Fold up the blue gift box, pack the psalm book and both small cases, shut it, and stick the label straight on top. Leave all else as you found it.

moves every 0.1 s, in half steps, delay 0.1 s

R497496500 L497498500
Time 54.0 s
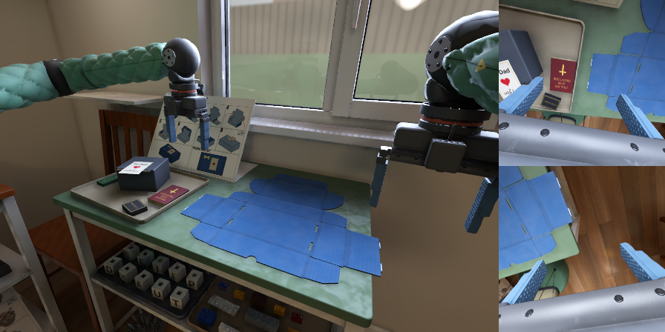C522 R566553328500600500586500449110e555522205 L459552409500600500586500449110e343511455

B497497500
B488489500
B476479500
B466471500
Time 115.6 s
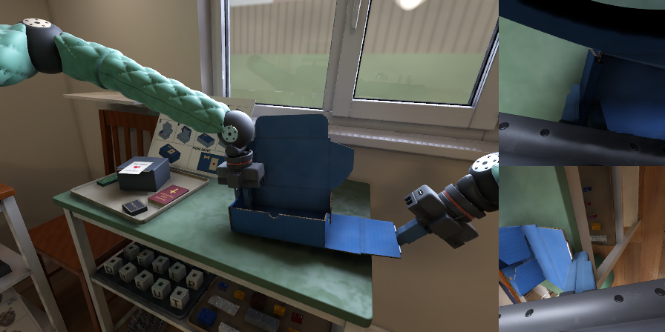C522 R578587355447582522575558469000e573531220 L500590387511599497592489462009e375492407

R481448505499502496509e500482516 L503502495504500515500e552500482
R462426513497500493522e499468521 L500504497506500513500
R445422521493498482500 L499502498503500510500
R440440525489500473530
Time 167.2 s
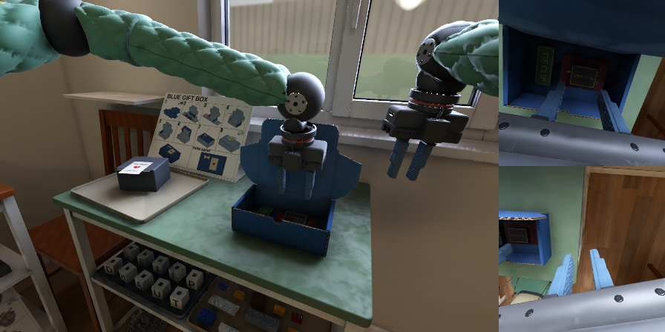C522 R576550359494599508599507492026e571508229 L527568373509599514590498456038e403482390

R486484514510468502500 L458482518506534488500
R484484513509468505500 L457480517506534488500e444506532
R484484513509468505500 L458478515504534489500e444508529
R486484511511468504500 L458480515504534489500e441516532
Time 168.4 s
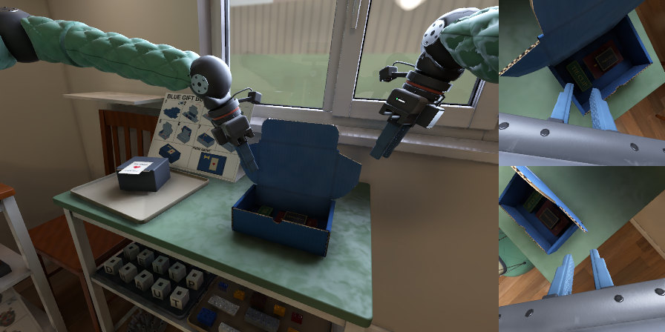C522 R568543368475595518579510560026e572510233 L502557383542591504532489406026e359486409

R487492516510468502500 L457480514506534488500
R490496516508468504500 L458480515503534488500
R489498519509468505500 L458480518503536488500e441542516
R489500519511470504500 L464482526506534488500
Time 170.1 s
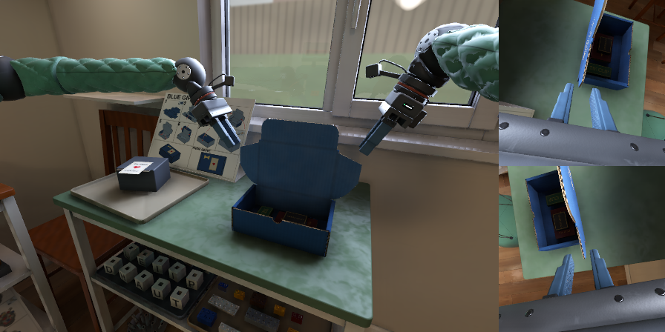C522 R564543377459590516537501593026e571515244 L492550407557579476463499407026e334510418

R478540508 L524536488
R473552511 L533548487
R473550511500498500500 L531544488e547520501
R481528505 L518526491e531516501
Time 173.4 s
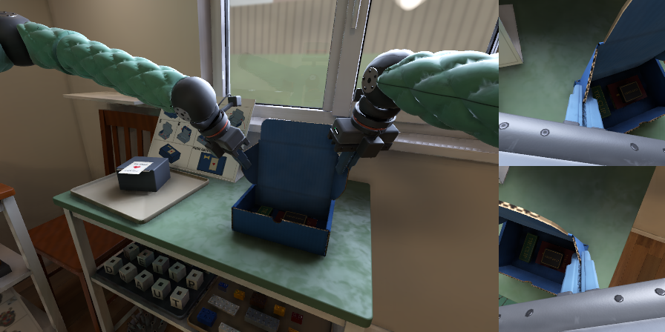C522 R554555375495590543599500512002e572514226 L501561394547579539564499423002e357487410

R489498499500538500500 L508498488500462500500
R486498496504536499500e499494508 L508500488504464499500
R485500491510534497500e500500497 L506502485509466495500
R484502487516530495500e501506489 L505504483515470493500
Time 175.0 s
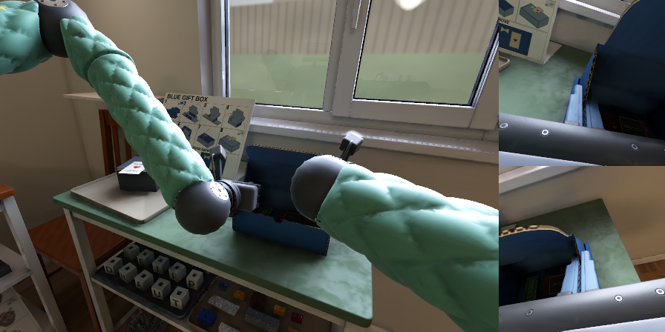C522 R546564364535544583592502460002e572528202 L502570384534525591594497465002e398483393

hold
L497500500500500500500
R496494495
R489484470
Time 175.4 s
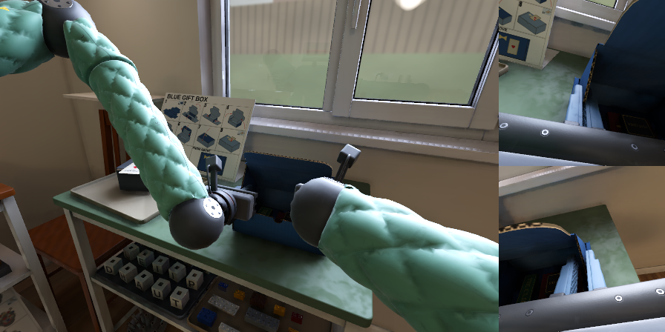C522 R545565363534538586593500463014e572530200 L501571383537518591593500463002e400483392

R482474448
R497468451492492491500
R518470475487484480500
R531470488483480475500
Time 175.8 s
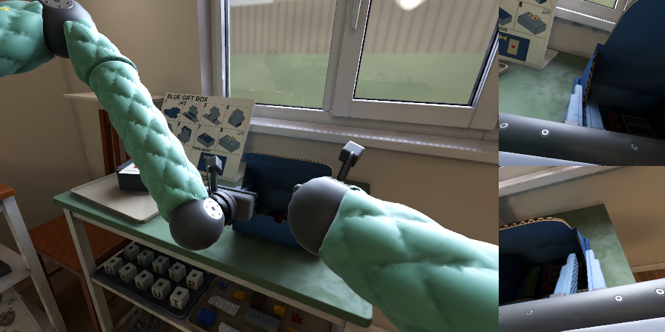C522 R543561355533539586594497465014e570529192 L501571383537518591593500463002e401483392

R531470491483480475500
R525464493483478475500
R519460498481480477540e497474500
R512454506482480474540
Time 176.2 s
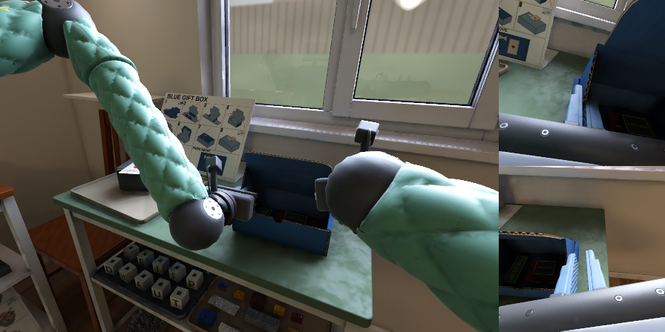C522 R550555353528545585595477481014e569526186 L501571383537518591593500463002e401483392

R505454509482480474540
R502456512483480475534
R498454514483480475500
R497456515483480475500
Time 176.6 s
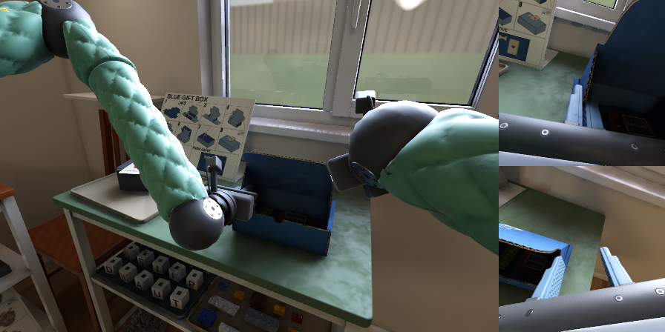C522 R552546355524551582591458500054e569520187 L501571383537518591593500463002e400483392

R494454515483480475500
R488458517483480475500
R479462519482480474500
R471470521482480474500
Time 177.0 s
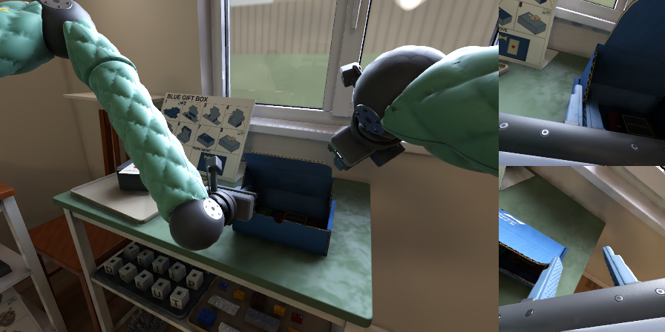C522 R551538358522558579581444519062e570515193 L501571383537518591593500463002e400483392

R462478520480480475500
R458490518481480477500
R456496515483480475500e503474546
R456502515483480475500e502472547
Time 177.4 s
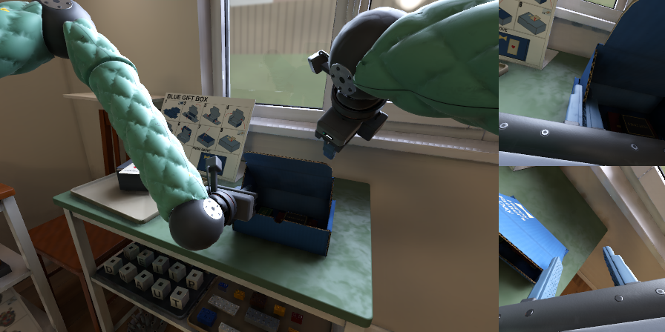C522 R545534363521564573565435538062e570509203 L501571383537518591593500463002e400483392

R454502513483480475500e500474551
R454504513483480475500e498476552
R454502513483480475500
R453502515482478474500
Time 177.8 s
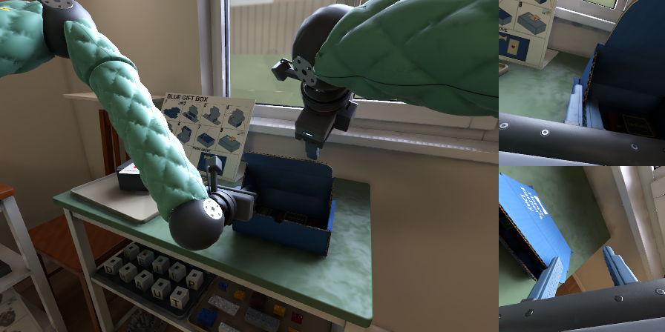C522 R536535366523569568546431555062e570503212 L501571383537518591593500463002e401483392

R457502514484480477500
R473500508489488486500
R488498502
L497498500
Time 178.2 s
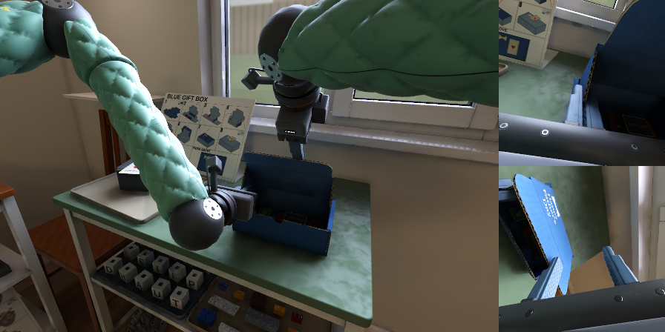C522 R528536369525573563527432568062e570498221 L501571383537518591593500463002e401483392

hold
R497498497
R490508485
R485520471497500500500
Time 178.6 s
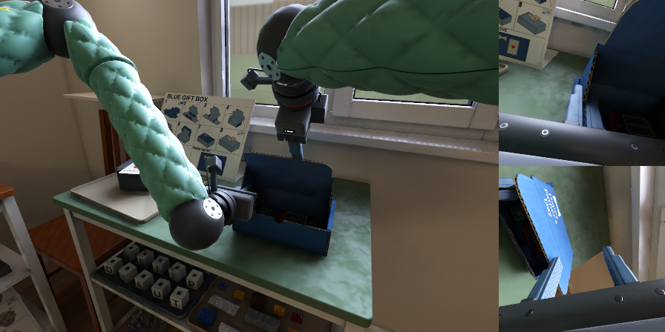C522 R528536369525574563527432568062e570498221 L501571383537518591593500463002e401483392

R485532471
R489542480e505518491
R495550491e504518499
R500552503e505520509
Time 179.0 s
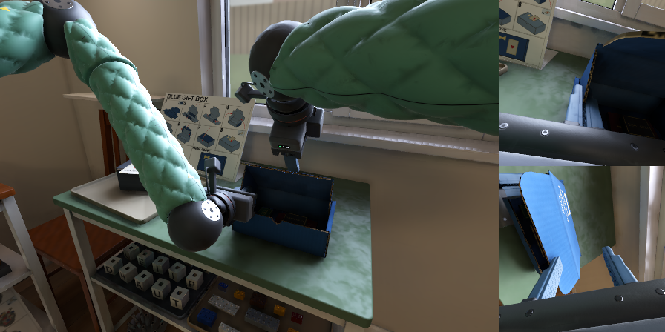C522 R526542364525574563527433569061e570500218 L501571383537517591593500462002e401483392

R504552515e505522519
R506548521e504520525
R508540527500500500497e503516529
R511532530500500500489
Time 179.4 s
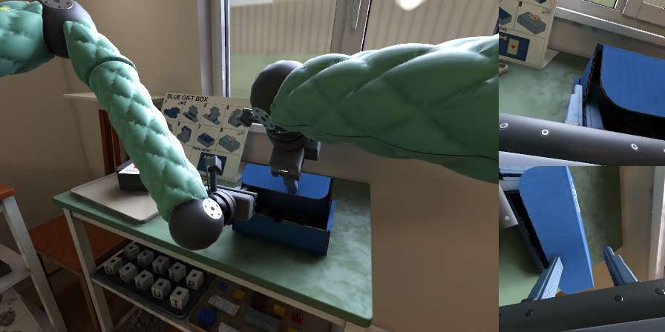C522 R527553366525574562527433569062e571503221 L501571383537518591593500463002e401483392

R509524531
R508518529500500500480
R507514525
R505508519502500499469
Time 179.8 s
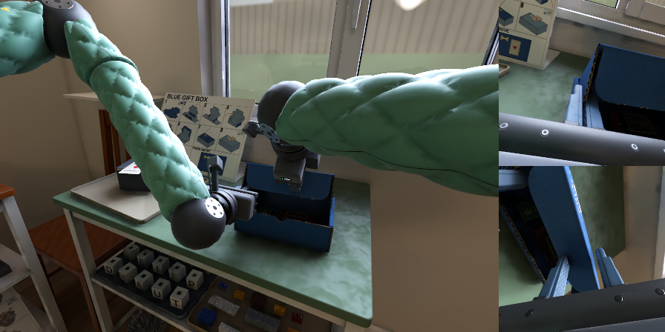C522 R529559372525575561528434570031e571505226 L501571384535518592593501464003e401483392

R504506515
R500510510 L498498494497504497510
hold
L499496496
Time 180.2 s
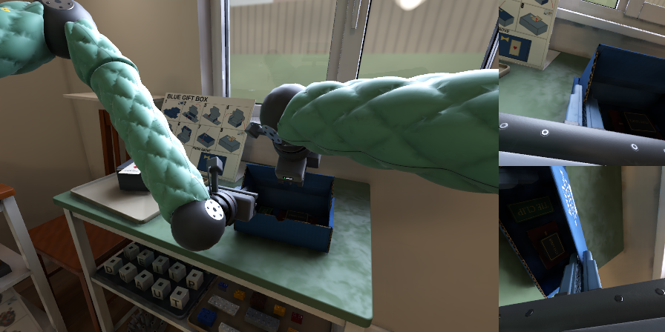C522 R530559374525574562526433569006e571505228 L501571384535518592593501464005e401484392

hold
L495496494
L482490461500500500500e514500492
R499504498500500503517 L468482431501500502520e519490485
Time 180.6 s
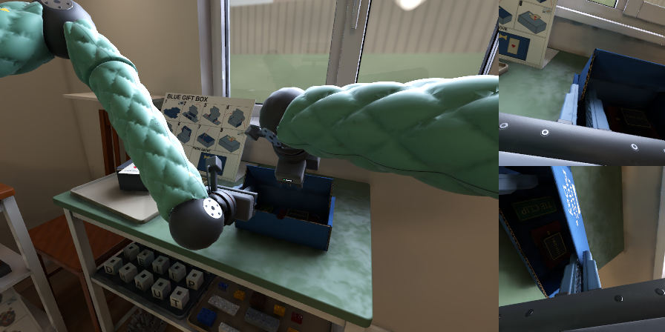C522 R530560375526574562527433569006e571505228 L501571383537519591593500463013e400483392

R494508489501500502500 L454474442499502506500e496482495
R491514479501500502525 L440472474497506512500e465472508
R487518474493500503500 L433476503495510522500e440460515
R485524471482500507503 L432484514494512531500e428454516
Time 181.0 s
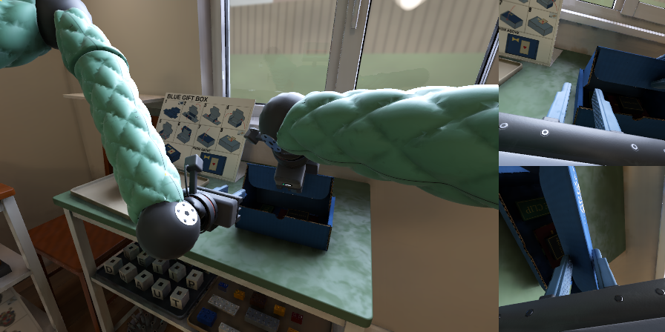C522 R530562373525574563527432569032e571507226 L492567373538521590592504461033e398478391

R486526476476500509500 L432490521492514535500e424456514
R491528479473500511500 L433494523492514535500e422458514
R492526483470500511500 L433496525492514535500e419458511
R493524485470500511497 L435498524490516536500e418462507
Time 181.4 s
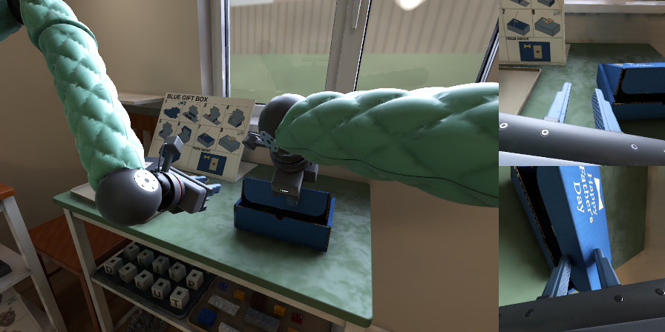C522 R527567368520583551531445578036e571505227 L478565377540534585584523451033e382467394

R493518485472500510500 L435494524492516537500e417462505
R492514483473502511523 L432492524493514536500e419462501
R488512476475502510500 L431494522492514535500e423466497
R489514473475500510500 L431494522492514535500e419472498
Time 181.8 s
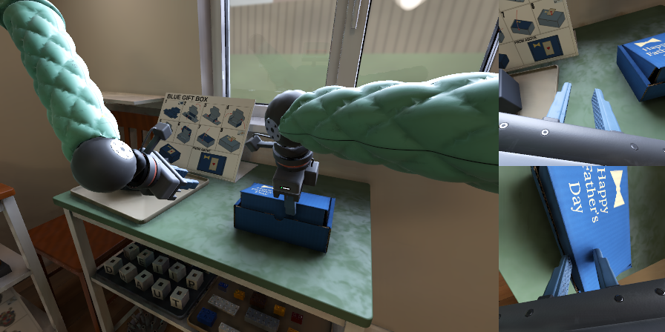C522 R526571364513593534535464587033e571503232 L465565382538549578570541441033e364457395

R492516481476500509500 L432494524492514535500e408502517
R494520489479500506500 L430496525490514536500e395534533
R496524498487500503500 L429496526490516536500e397540531
R497526500 L429496523492516537500e413520513
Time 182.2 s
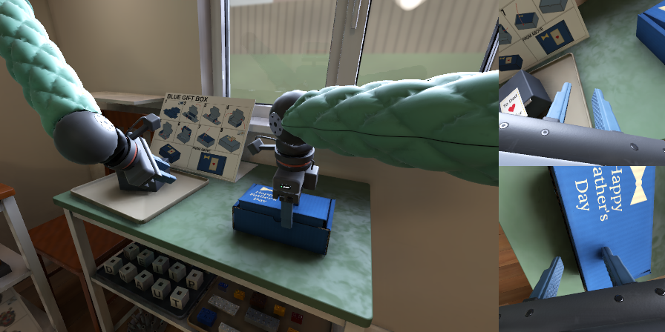C522 R525575360507598518537481591059e570503236 L451564388532562571551553432033e343456397

L431492522493514536500e419522511
R499504496 L432492521493514536500e425528512
L430494525492514535500e420538515
L429494526493516536500e423530510
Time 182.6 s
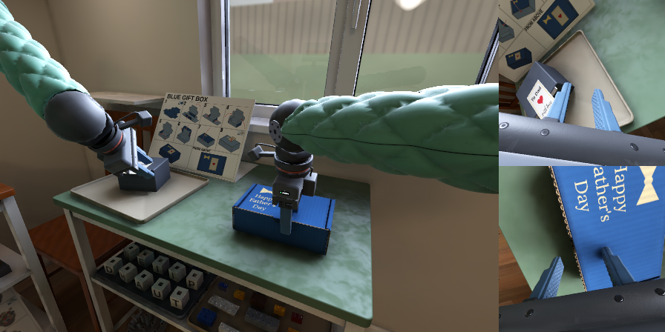C522 R525579360507598516537483591059e570504237 L436563393521573565527559424033e324460400

L426494526493516536500e433528503
L430494525493514533500e441536506
L441504529494510528500e449540510
L451514532497506518500e459544513
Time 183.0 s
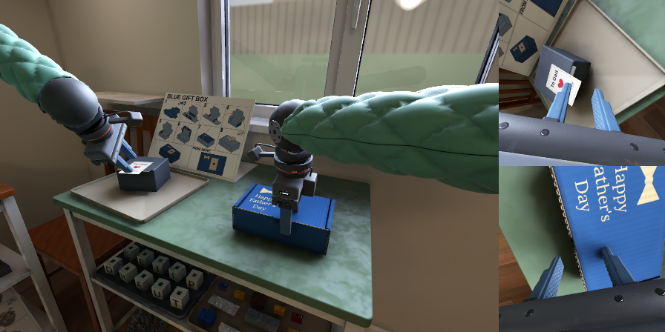C522 R525579360507598516537483591059e570504237 L422562398509580559503559419033e307466401

L472512520499504508500e479536512
hold
hold
L500498497500498500500
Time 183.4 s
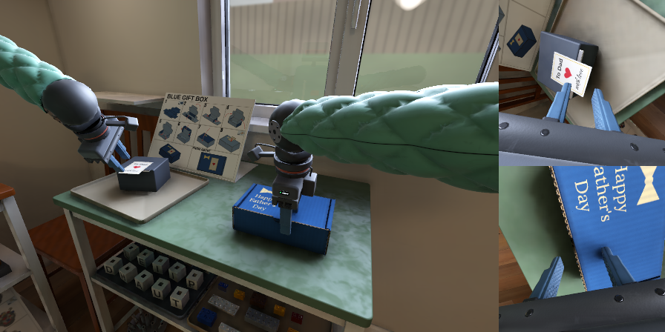C522 R524579360507599516537483591058e570504237 L415565403504582557495557418033e300472402

L499498498
hold
R498492501 L498502504
R500458500 L498522520500502500500
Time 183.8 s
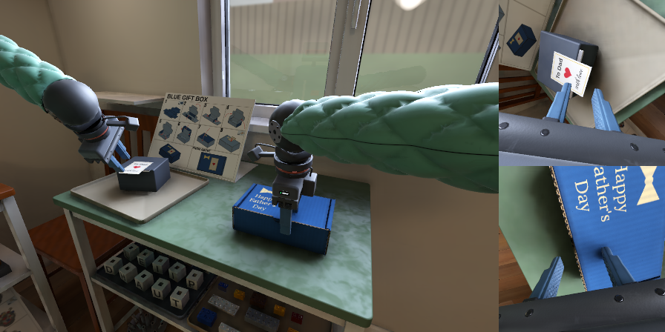C522 R524579360507598516537483591058e570504237 L415565403503582557495557418033e301472402

R507424502500500500460e494474502 L498542535500504500500e496550521
R529420510497500503460e493472503 L496542534e495550522
R553438522494500502460 L498530522
R575460527490500503500 L500512516
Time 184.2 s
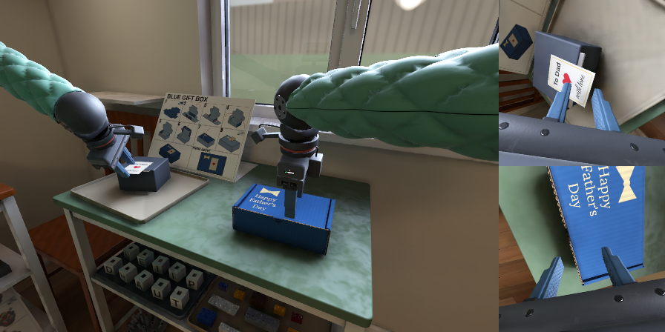C522 R527567361506599515537484592058e569500236 L415572409504582557494557418033e300479405

R587480528490500503462 L502498512
R591488530488500504500e494502538 L499488508
R588488530488500504500e492498545 L499484506
R583486531488500504500e492500550 L498484504
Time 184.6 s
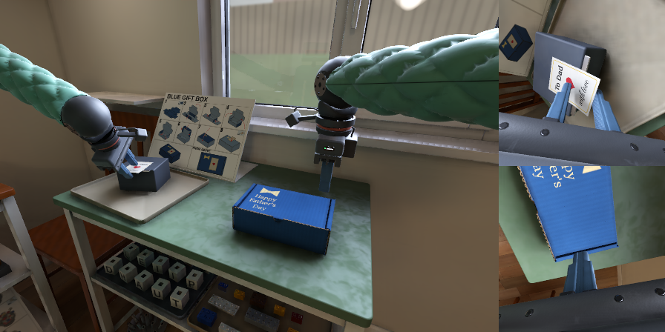C522 R545562367502600507537492593000e569499239 L416573412504582557494557418033e299480405

R581488527490500503500e492504550 L498486504
R549494517493500501500 L498492501
hold
hold
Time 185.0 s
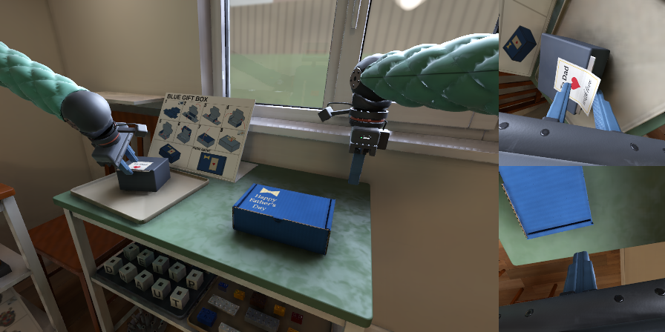C522 R561561372499600500537501593000e568499246 L416571412504582557494557418033e298479404

L497496500502502499468
hold
L499498498500500500500
L499498498
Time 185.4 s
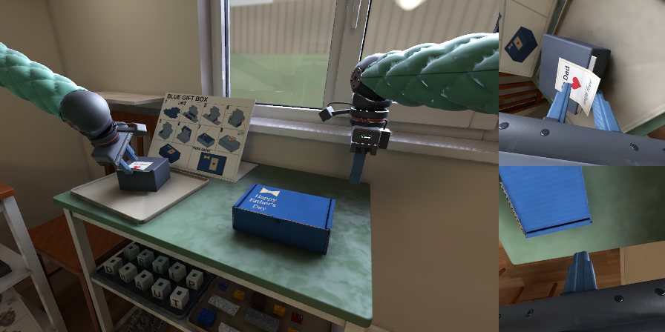C522 R561560373500600500537501593000e568498246 L416570413505582558493558419023e298479404

hold
hold
hold
hold
hold
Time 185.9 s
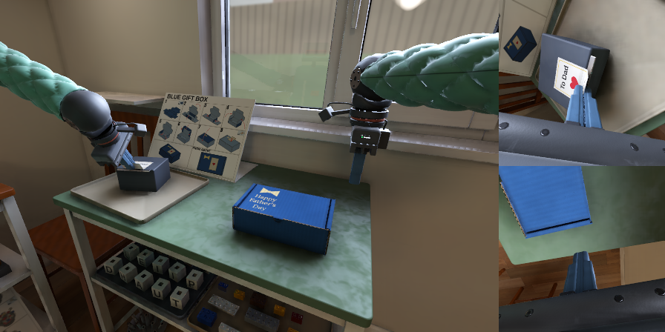C522 R561560373500600500537500593000e568498246 L416570412504582557493557418000e298479404

hold
hold
hold
L498488504
L499476506
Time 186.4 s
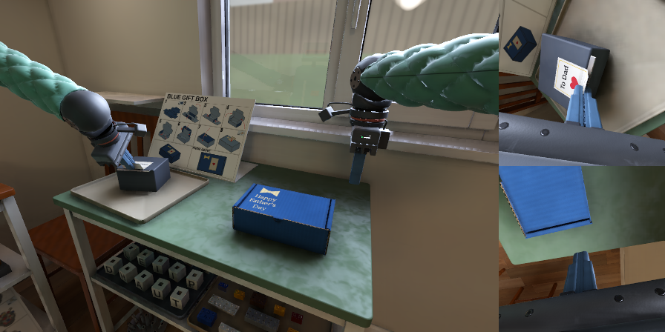C522 R561560373500600500537500593000e568498246 L416570412504582557493557418000e298479404

L500460513
L500448516e498482491
L509428521503500500500e500472490
R499496498 L525414521507502499500e515466490
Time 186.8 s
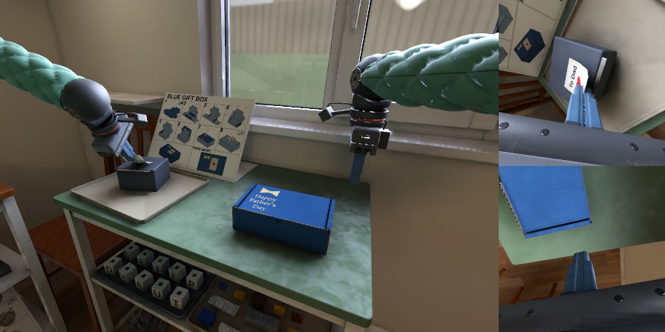C522 R561560373500600500537501593000e568498246 L416563415504582557493557418000e296477403

L556436499512506498500e557466501
L585464475516508497500e601466511
L601490457517508499500e628472516
L602496454517508499500e632478512
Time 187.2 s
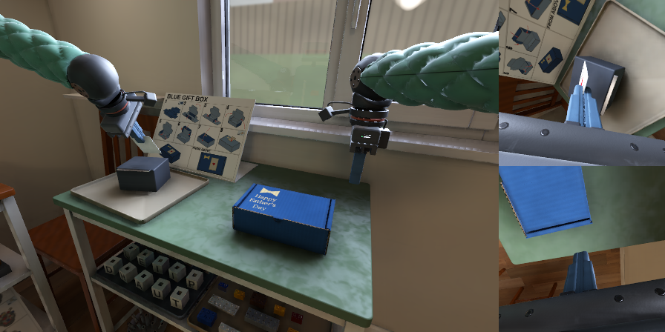C522 R561560372500600500537500593000e568498246 L427551415507577563491563423000e305468402

L601498450517508496500e634484508
L598498452517508496500e631488503
L596498451517508496500e632492499
L598498452516508495500e632498492
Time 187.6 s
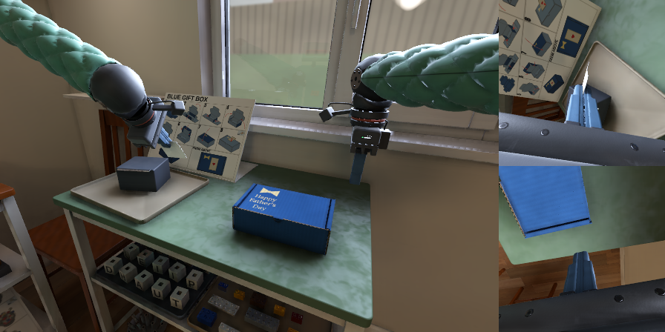C522 R561560373500600500537500593000e568498246 L449551405512569572488573432000e332463402

L599498451516508495500e631500487
L599500451517508496500e629504481
L598496452517508496500e623506478
L598498452516508495500e620510473
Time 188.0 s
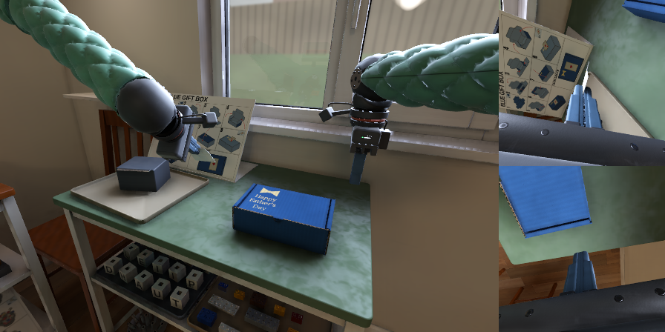C522 R561561373500600500537500593000e567498246 L471551395518559579487581442000e358461398

L598496452516508495500e619512469
L598498452516508495500e615516464
L599496451516508495500e614518460
L596498451516508495500e609520456
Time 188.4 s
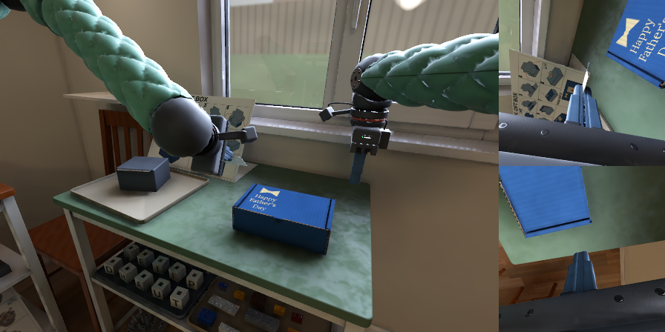C522 R561560373500600500537500593000e567498246 L492551384524549584487587453000e382461390

L601496450518510493500e608522452
L598500452518510493500e604528450
L593512456516508495500e601536450
L587532461515508493500e599548454
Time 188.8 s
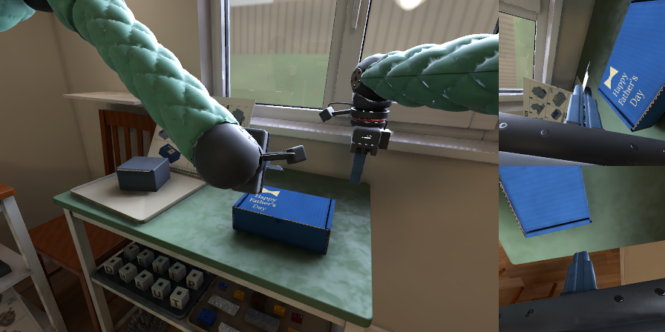C522 R561561373500600500537500593000e567498246 L513551374531537588488593465000e403463380

L559562481512506496500e578562473
L527582502507504497500e558570492
L506560508503504497500
L498522504502502499500
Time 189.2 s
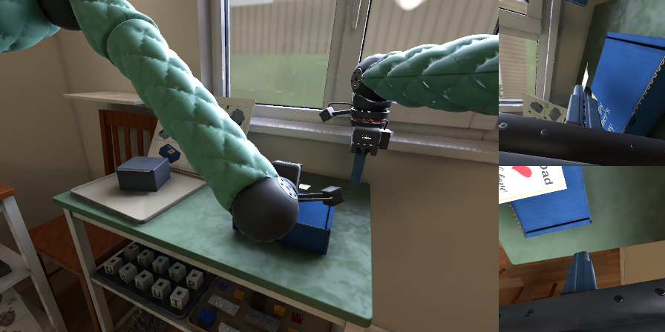C522 R561561373500600500537500593000e567498247 L527563369535528589490596474000e419473373

hold
hold
R462500510 L497512497
R425506524 L495526497
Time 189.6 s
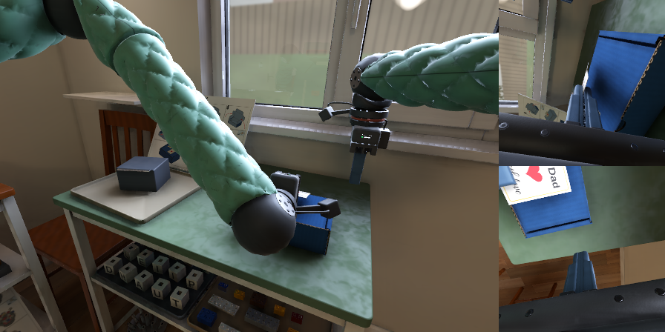C522 R561560372500600500537500593000e567498246 L527566370536528589490596474000e420475373

R407508531e487498551 L493530498
R409506527e486496550 L494522499
R409508524e486500550 L497514497
R417520521e487510551 L498508494
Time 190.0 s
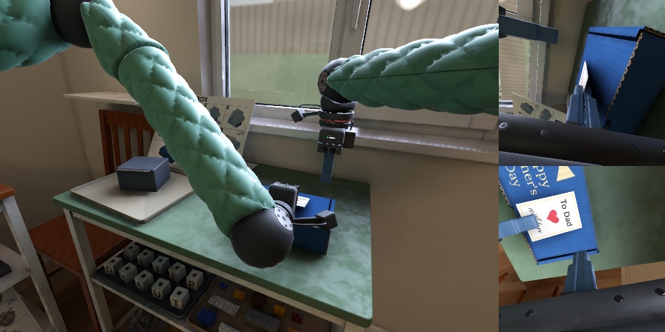C522 R544562378500600499537500593000e565496254 L527572370536528589490596474000e422479373

R442548513500502500500e493522542 L497502497
R471570505e500536528
R487562500e502536519
R496536498e502524512 L499496498500500500510
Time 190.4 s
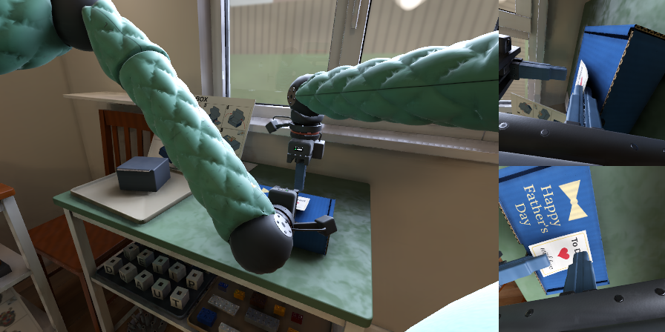C522 R532572382500600499538501593000e564499261 L527574369536528589490596474000e423480373

R499514498 L496492498500500500509
L495488494
L487488474
R497502500 L480488452e513498487
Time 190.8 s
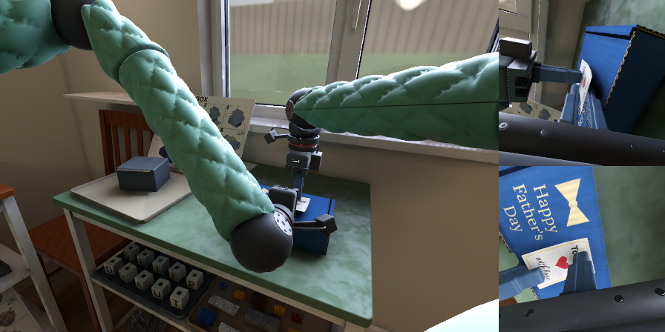C522 R532577382500600500538500593000e564501261 L526573369536528589490596474009e423479373

R497492500 L473476437e512486480
R495482494 L468460441
R487482472 L453450476
R478490451 L433444515502500499540
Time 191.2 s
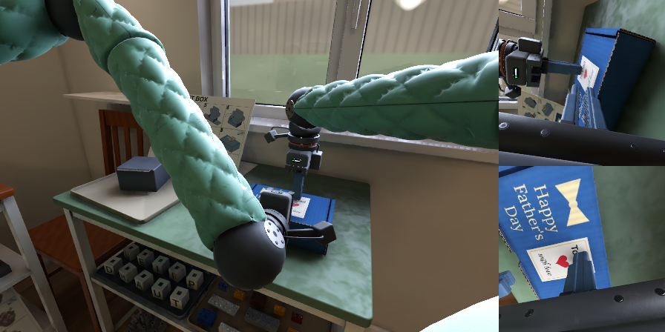C522 R532576381500600499538501593000e564500261 L522569358536528589489596474009e423475370

R482508461 L425444537502500499540e431456535
R490518485 L422446540500500500540e427458533
R497516500 L424448540500500500540e425462532
R500504500 L424448540500500500540e421464533
